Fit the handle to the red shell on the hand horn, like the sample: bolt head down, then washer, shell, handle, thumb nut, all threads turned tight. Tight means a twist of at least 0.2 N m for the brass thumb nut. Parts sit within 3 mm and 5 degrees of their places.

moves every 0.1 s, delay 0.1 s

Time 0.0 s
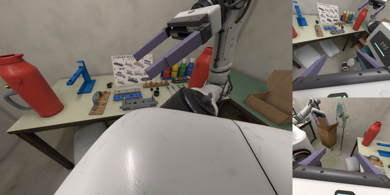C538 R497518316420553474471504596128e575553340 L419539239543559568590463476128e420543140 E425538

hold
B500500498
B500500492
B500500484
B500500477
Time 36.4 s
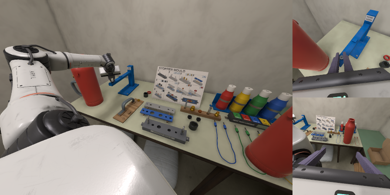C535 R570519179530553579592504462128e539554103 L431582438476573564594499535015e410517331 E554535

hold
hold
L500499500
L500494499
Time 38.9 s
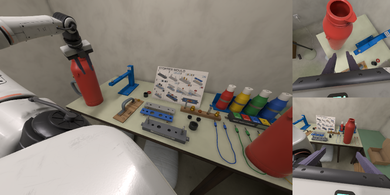C535 R570519179530553579592504462128e539554103 L407551405484590540569481570040e399502306 E554535

B500500484
B500500476
B500500469
L501500500 B500500461
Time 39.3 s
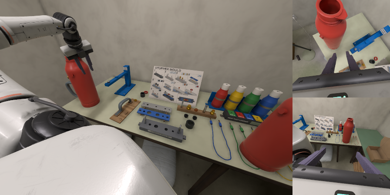C535 R570519179531553579592504462128e537554102 L407552405484590540569481570040e400502307 E554535

R500500499 B500500454
L501500501 B500500448
Le499504502 B500500443
B500500437
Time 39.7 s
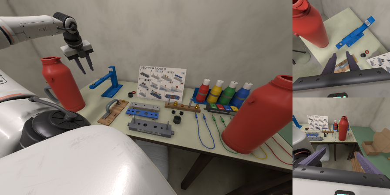C535 R570519179531553579592504462128e536554102 L407551405484590540569481570040e401503309 E554535

L501500500 B500500432
B500500428
B500500425
B500500423
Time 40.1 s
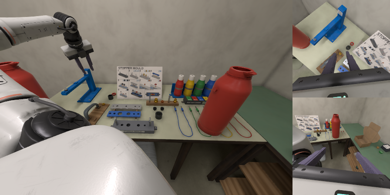C535 R570519179531553579592504462128e539554103 L408551405484590540569481570040e398503307 E554535

R499500500 B500500421
B500500419
B500500419
B500500419
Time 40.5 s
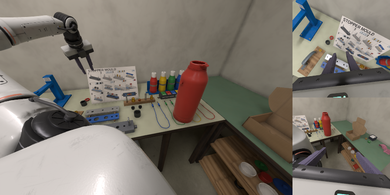C535 R569519179531553579592504462128e539554103 L408551405484590540569481570040e398503307 E554535

B500500421
B500500423
B500500425
B500500429
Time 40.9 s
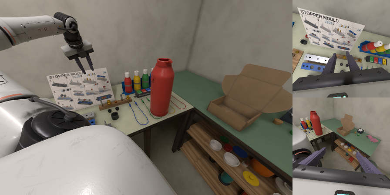C535 R569519179531553579592504462128e539554103 L408551405483590540569481570040e398503307 E554535

B500500433
B500500438
B500500443
B500500449
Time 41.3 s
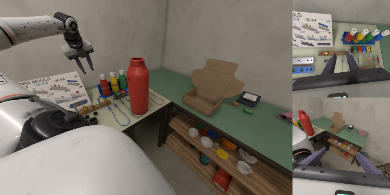C535 R569519179531553579592504461128e536554102 L408551405483590540569481570040e400503309 E554535

L499500500 B500500456
B500500463
R501500501 B500500470
B500500477
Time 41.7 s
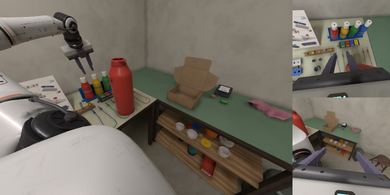C535 R569519179531553579592504461128e538554103 L407551405484590540569481570040e399503307 E554535

L499500500 B500500485
L498500499 B500500493
hold
hold
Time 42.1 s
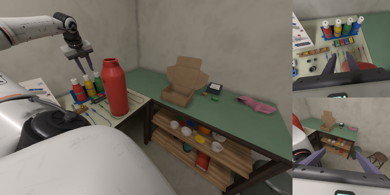C535 R570519179531553579592504462128e539554103 L407551405484590540569481570040e398503306 E554535

hold
L502494494500497499500
L504486488500493498500
L507477481500489496500
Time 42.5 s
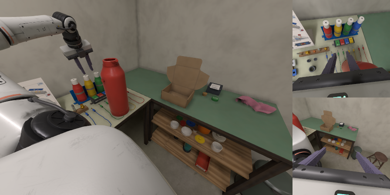C535 R570519179531553579592504462128e539554103 L407550403483590540567480572040e398501304 E554535

L510471476499486494500
L511469474499484494500e504487491
L512470476500482494500e503493497
L513473481500482494500e505493500
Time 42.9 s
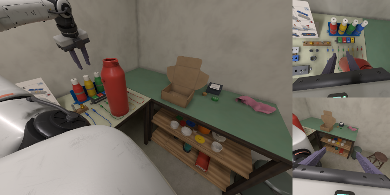C535 R570519179531553579592504462128e539554103 L412537393482592536547476585040e400496301 E554535

L513476486500482495500e510487502
L513479492500482495500
L514483497500482495500
L515488502501482495500
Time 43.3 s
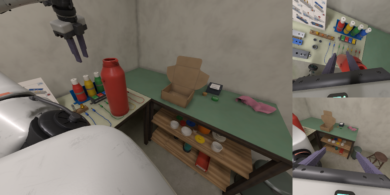C535 R570519179531553579592504462128e539554103 L418526388480593531519473594040e405490302 E554535

L515491507501482496500
L515493512502482496500
L516496515502482496500
L516498516502482497500
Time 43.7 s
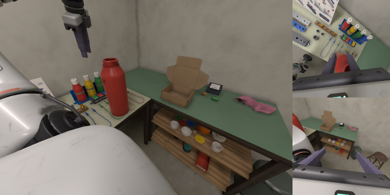C535 R570519179531553579592504462128e539554103 L425522391478594527491470595040e414484309 E554535

L516498517502482497500
L515498516503482497500
L515499514503482497500
L514498513504483497500
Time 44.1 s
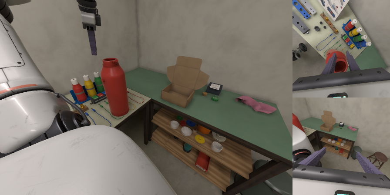C535 R570519179531553579592504462128e539554103 L431522397475594523466469589040e422482315 E554535

L515498512504483498500
L514499511504482498500
L514500510504482497500
L514499510504482497500
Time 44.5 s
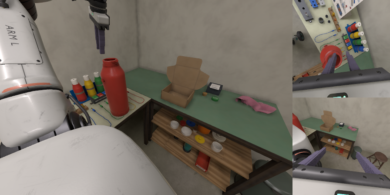C535 R570519179531553579592504462128e539554103 L438521403472594521439466572040e434479322 E554535

L513500509504483498500
L510506508504485499500
L505511508503489499500
L501515506502494499500
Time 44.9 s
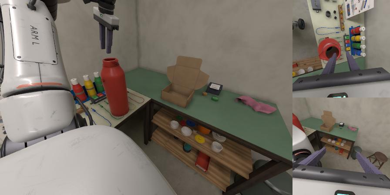C535 R570519179531553579592504462128e539554103 L443523407469593519423464553040e442480326 E554535

L498516504501497499500
L498510502
hold
L500500500
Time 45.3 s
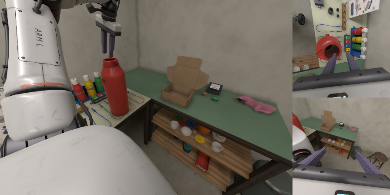C535 R570519179530553579592504462128e539554103 L443528409470593519420464549040e440481326 E554535

hold
hold
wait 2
L496500496500503500500
L493501493500506500500
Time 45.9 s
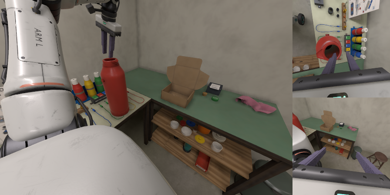C535 R570519179530553579592504462128e539554103 L442528408470593519421464550040e439481325 E554535

L492507495500506500500
L492514499
L494518502500501500500
L494518504
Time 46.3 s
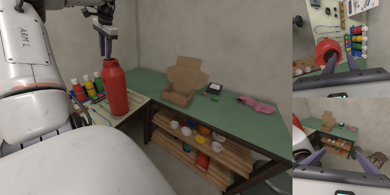C535 R570519179530553579592504462128e539554103 L439533407471593521424464554040e433482323 E554535

L494517504
L494517503e492508504
L495517504e492508504
L496515504
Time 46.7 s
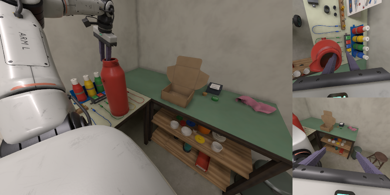C535 R570519179530553579592504462128e539554103 L436540409471593521424464555040e430484324 E554535

L497509502
hold
hold
L500500500500500500460
hold
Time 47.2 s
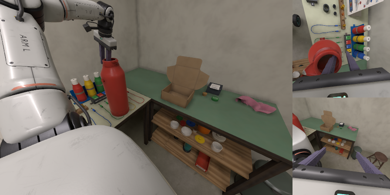C535 R570519179531553579592504462128e539554103 L435543410471593521424464554040e429486325 E554535

hold
hold
hold
hold
hold
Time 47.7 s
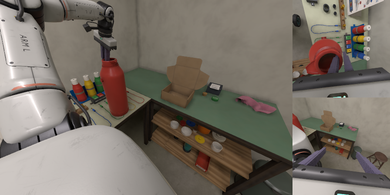C535 R570519179530553579592504462128e539554103 L435543410471593521424464554016e429486325 E554535

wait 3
L501491500
L501481499500502500500
L505475498500505500500
L509474498500508500500
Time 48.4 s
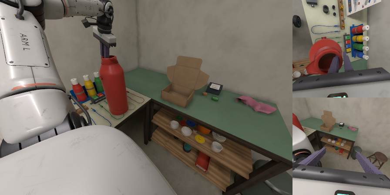C535 R570519179531553579592504462128e539554103 L436537409472593522426464557016e430484324 E554535

L514479498500513500500
L517485496500517500500
L518488495501518500500
L519488495500518499500
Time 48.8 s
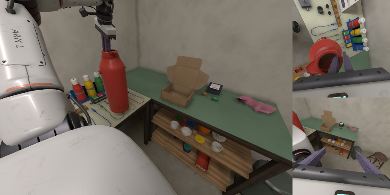C535 R570519179531553579592504462128e539554103 L442530408476593527440464571016e430482322 E554535

L519488496499518499500
L518488496499518499500
L518488494500518499500
L519488493500518499500
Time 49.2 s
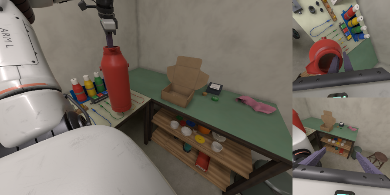C535 R570519179530553579592504462128e539554103 L451524406486593533464464586016e427481319 E554535

L519487493500518500500
L519487493500518500500
L519487492500518500500
L519487490500519499500
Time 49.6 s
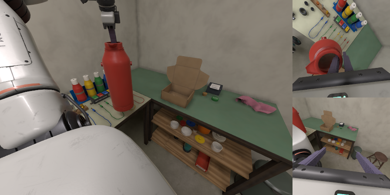C535 R570519179530553579592504462128e539554103 L460519403496593536490464593016e426481318 E554535

L519486490500519499500
L519486490499518500500
L518486490499517500500
L518486489500518500500
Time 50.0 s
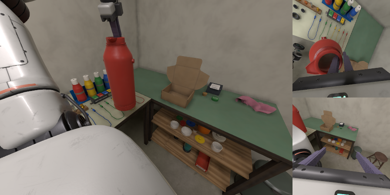C535 R570519179531553579592504462128e539554103 L467514399505594535514465593016e426481318 E554535

L517487489500517500500
L516487490500516499500
L513490493500512499500
L509493495500508500500
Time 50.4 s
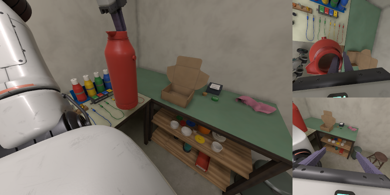C535 R570519179531553579592504462128e539554103 L474508394514593533536464586016e427481318 E554535

L505496497500505500500
hold
hold
hold
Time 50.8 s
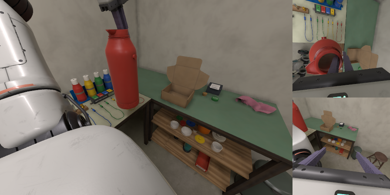C535 R570519179531553579592504462128e539554103 L476507394516593532542464584016e427481318 E554535

B500500503
B500500507
B500500513
B500500518
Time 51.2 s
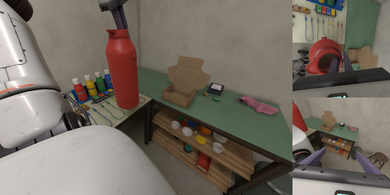C535 R570519179530553579592504462128e539554103 L476507394516593532541464584016e427481318 E554535

B500500523
L499500499 B500500528
R500500500 B500500533
B500500537
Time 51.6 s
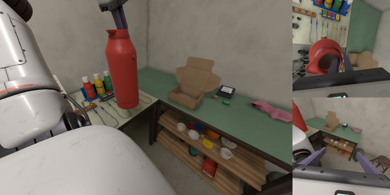C535 R570519179530553579592504462128e539554103 L476507393516593532541464584016e427481318 E554535

B500500542
L499499499 B500500546
R500500500 L499499499500499501500 B500500551
B500500555
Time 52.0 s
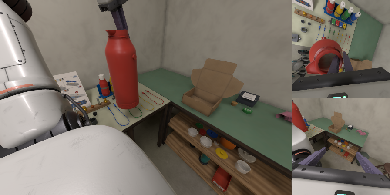C535 R570519179530553579592504462128e539554103 L476507393516593532541464584016e427481318 E554535

L500499500 B500500559
R500500500 B500500562
B500500566
R500500500 L499499499 B500500569
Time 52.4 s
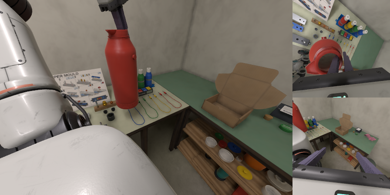C535 R570519179530553579592504462128e539554103 L476507394516593532541464584016e427481318 E554535

B500500571
B500500574
B500500577
R500500500 B500500579
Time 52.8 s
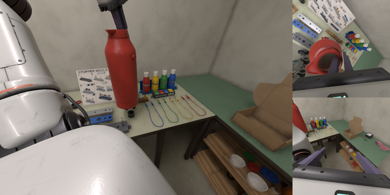C535 R570519179530553579592504462128e539554103 L476507393516593532541464584016e427481318 E554535

B500500580
B500500581
B500500583
B500500584
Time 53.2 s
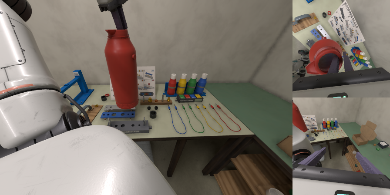C535 R570519179530553579592504462128e539554103 L476507393516593532541464584016e427481318 E554535

B500500584
B500500584
B500500584
B500500583
